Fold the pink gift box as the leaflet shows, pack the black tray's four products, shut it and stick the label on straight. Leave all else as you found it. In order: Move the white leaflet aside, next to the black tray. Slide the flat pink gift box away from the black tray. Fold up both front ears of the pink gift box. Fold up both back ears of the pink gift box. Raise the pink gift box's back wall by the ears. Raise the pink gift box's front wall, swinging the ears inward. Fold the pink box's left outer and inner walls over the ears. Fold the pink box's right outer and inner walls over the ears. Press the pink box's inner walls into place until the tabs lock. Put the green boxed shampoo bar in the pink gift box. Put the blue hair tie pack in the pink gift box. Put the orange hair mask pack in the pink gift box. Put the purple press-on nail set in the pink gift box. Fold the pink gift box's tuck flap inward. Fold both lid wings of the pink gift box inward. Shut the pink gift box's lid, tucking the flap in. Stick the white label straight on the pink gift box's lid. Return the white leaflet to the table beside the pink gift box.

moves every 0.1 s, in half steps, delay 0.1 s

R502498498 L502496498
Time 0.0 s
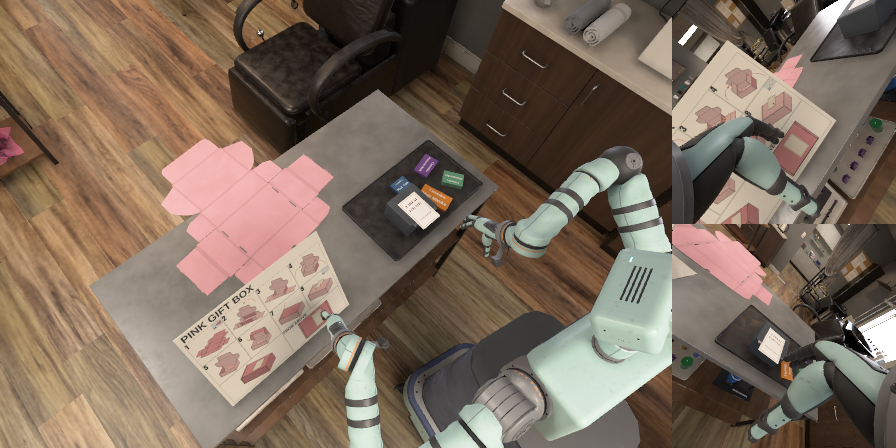C562 R605759373500600500452500588080t513490603i518589604m503590605e677702395 L511780315500600500548500412081t513510603i518411604m503411605e535758225

hold
R504500496496500502500
R505504490488502501500
R508506483480504502500e507518509 L504496500
R508508477472504503500e515518512
R509510471464506502500e515526512
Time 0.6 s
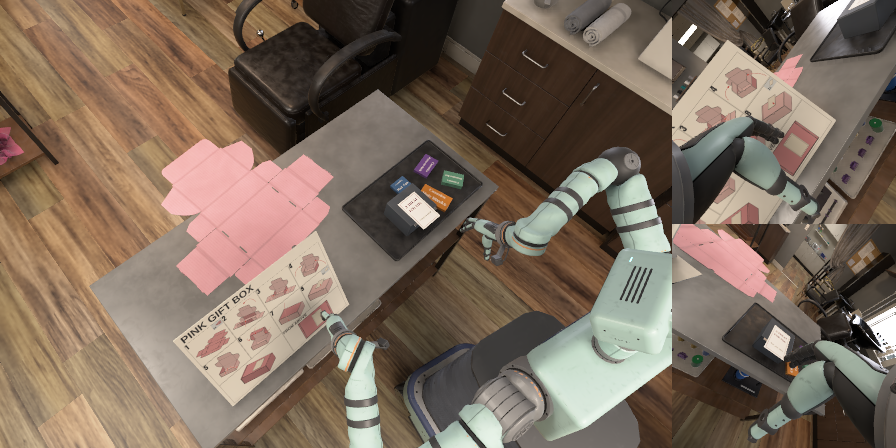C562 R605760371500600494453506588080t513490603i518589604m503590605e678705396 L511780315500600500548500412081t513510603i518411604m503411605e535758225

R510508463455508504500e519534516
R508506457447510505500e522544518
R509496453441514506500e528548519
R509486451433518507500e532552517
R509474449425522509500e542558518
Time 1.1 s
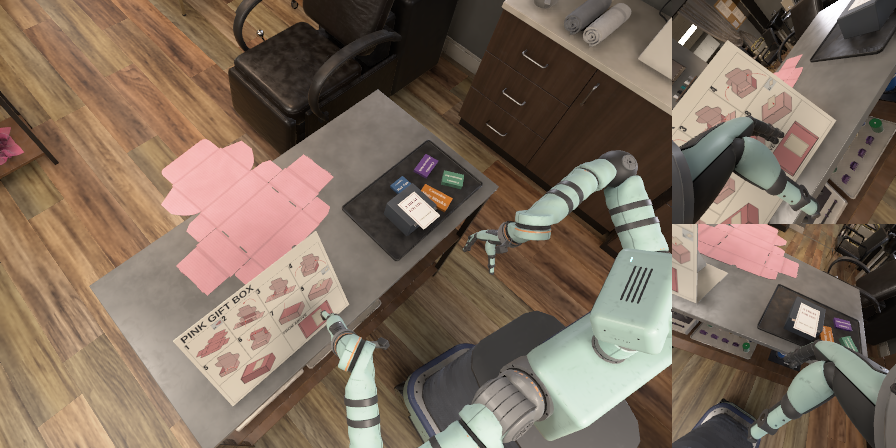C562 R606762360494589454459540582080t513490603i518589604m503590605e683714401 L511780315500600500548500412081t513510603i518411604m503411605e535758225

R509458453417524510500e547564515
R508440463411528509500e553566511
R504422478405534509500e560568508
R504406498399538508500e562568502
R506392523395538510500e565568496
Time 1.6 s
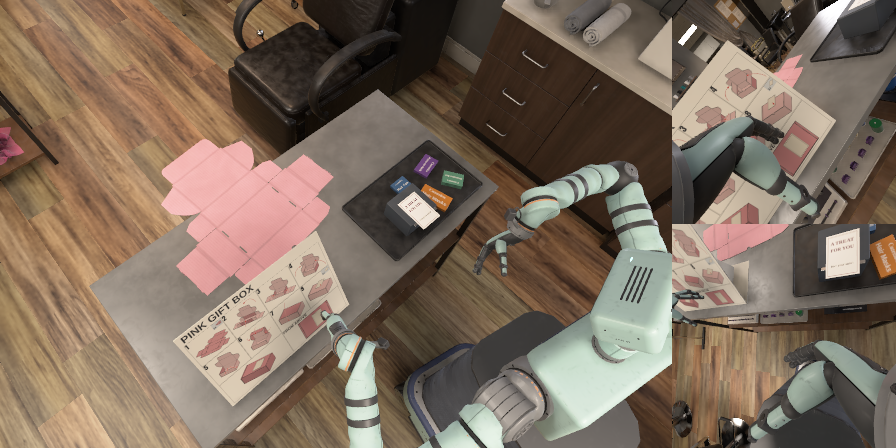C562 R607747346468524408469589534080t513490603i518589604m503590605e697731404 L511780315500600500548500412081t513510603i518411604m503411605e535758225

R507384551392538511500e563566490
R510382577392540511500e560560486
R514386602392540513500e556556483
R518396624396542518500e548552481
R524412645400544518500e540548480
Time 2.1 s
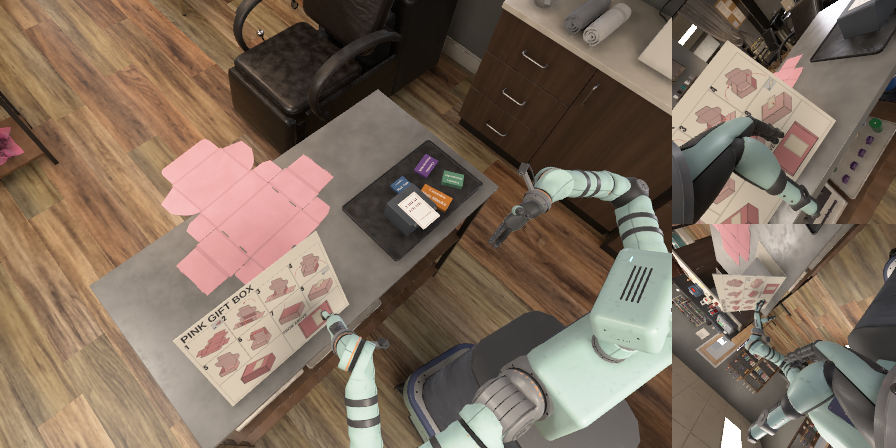C562 R607714364440439448458579455080t513490603i518589604m503590605e713746401 L511780315500600500548500412081t513510603i518411604m503411605e535758225

R530436660402546516500e534544479
R536468668404546511500e530542481
R544504669405546501500e528540479
R550538662406542493500e526540478
R556568644407538487500e526538476
